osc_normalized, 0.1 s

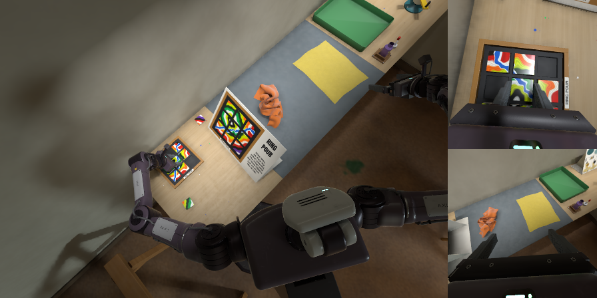R 485 -546 442, 68 6 -73, 11 -99 2, 110. L 524 382 30, 20 -41 -89, -86 -51 4, 47. Base. Camera 107 155 1251, 32 -3 -95, -24 -97 -5

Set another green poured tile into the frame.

[0.000, -0.002, -0.001, 0.000, 0.000, 0.000, -1.00, 0.000, 0.000, 0.000, 0.000, 0.000, 0.000, -0.13, 0.000, 0.000, 0.000]
